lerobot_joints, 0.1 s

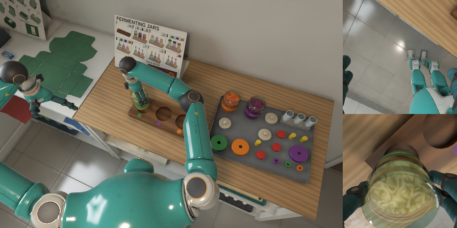R joints 95 28 -63 66 -95 98 36, 541 -28 139, 0 0 -100, -93 -36 0, 75, tips 0 -47 146, 12 45 147, -12 46 147. L joints 113 80 -69 102 -63 109 -38, 397 272 340, 0 0 -100, 0 -100 0, 126, tips 0 75 145, 12 -74 147, -12 -74 147. Torso joints 479. Base. Camera -73 -181 1088, 46 1 -89, -11 -99 -7
{"right_j1.pos": 95.2, "right_j2.pos": 28.2, "right_j3.pos": -63.2, "right_j4.pos": 66.4, "right_j5.pos": -94.6, "right_j6.pos": 98.5, "right_j7.pos": 36.1, "right_grip.pos": 59, "right_thumb_x.pos": 0.0, "right_thumb_y.pos": -46.8, "right_thumb_z.pos": 145.5, "right_index_x.pos": 11.5, "right_index_y.pos": 45.1, "right_index_z.pos": 146.8, "right_middle_x.pos": -11.5, "right_middle_y.pos": 45.5, "right_middle_z.pos": 146.8, "left_j1.pos": 113.1, "left_j2.pos": 80.5, "left_j3.pos": -68.9, "left_j4.pos": 102.0, "left_j5.pos": -62.6, "left_j6.pos": 108.6, "left_j7.pos": -37.7, "left_grip.pos": 100, "left_thumb_x.pos": 0.0, "left_thumb_y.pos": 75.1, "left_thumb_z.pos": 145.5, "left_index_x.pos": 11.5, "left_index_y.pos": -74.0, "left_index_z.pos": 146.6, "left_middle_x.pos": -11.5, "left_middle_y.pos": -74.0, "left_middle_z.pos": 146.6, "t1.pos": 479.4, "forward.pos": 0.0, "left.pos": 0.0, "turn_left.pos": 0.0}

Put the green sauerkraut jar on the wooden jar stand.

{"right_j1.pos": 94.7, "right_j2.pos": 28.7, "right_j3.pos": -63.2, "right_j4.pos": 67.1, "right_j5.pos": -94.7, "right_j6.pos": 98.3, "right_j7.pos": 36.2, "right_grip.pos": 48, "right_thumb_x.pos": 0.0, "right_thumb_y.pos": -8.3, "right_thumb_z.pos": 135.9, "right_index_x.pos": 11.5, "right_index_y.pos": 13.2, "right_index_z.pos": 140.8, "right_middle_x.pos": -11.5, "right_middle_y.pos": 12.6, "right_middle_z.pos": 140.8, "left_j1.pos": 113.1, "left_j2.pos": 80.5, "left_j3.pos": -68.9, "left_j4.pos": 102.0, "left_j5.pos": -62.5, "left_j6.pos": 108.5, "left_j7.pos": -37.7, "left_grip.pos": 100, "left_thumb_x.pos": 0.0, "left_thumb_y.pos": 75.1, "left_thumb_z.pos": 145.5, "left_index_x.pos": 11.5, "left_index_y.pos": -74.0, "left_index_z.pos": 146.6, "left_middle_x.pos": -11.5, "left_middle_y.pos": -74.0, "left_middle_z.pos": 146.6, "t1.pos": 479.6, "forward.pos": -0.1, "left.pos": 0.0, "turn_left.pos": 0.0}
